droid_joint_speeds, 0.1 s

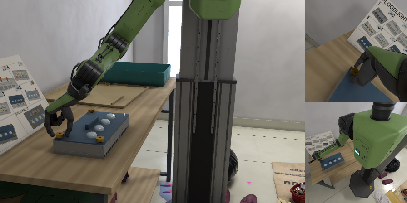R joints -4 37 88 -83 91, 383 -499 67, 1 1 -100, 4 -100 -1, 18, tips 14 24 124, 17 70 125, 7 45 70, -10 41 62. Torso joints 843. Base. Camera 1313 -136 461, -96 -7 -28, -8 100 2

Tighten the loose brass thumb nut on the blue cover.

[0.00, 0.00, 0.00, 0.00, 0.00, 0.89, -0.045, 0.033, 0.001, 0.041, -0.033, 0.001, 0.000, 0.000, 0.000, 0.000, 0.000, 0.000, 0.000, 0.000, 0.000, 0.00]
